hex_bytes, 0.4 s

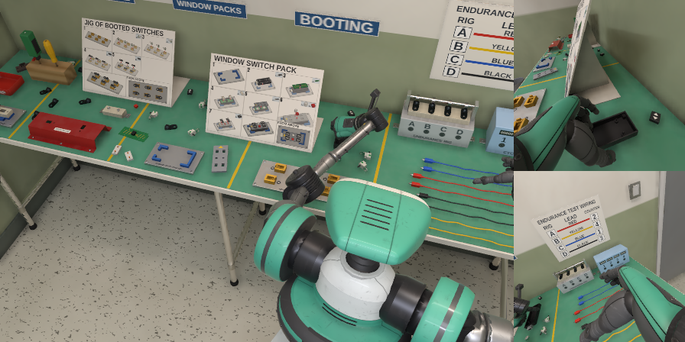R 574 1039 884, -47 58 67, 82 0 57, 96, tips 15 -12 123, 21 106 124, 4 106 125, -13 107 122, -28 104 102. L 251 1288 1318, 12 89 44, 96 0 -27, 50, tips 15 -2 124, 15 -91 125, 6 -44 75, -10 -40 66, -21 -39 59. Base. Camera 1338, -4 75 66, 100 6 0

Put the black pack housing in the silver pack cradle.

8008008008008008000008008008008008008008008008008008008008008008007F18058348007EB8087A5800800800800800800800800800800800800800800800800800800
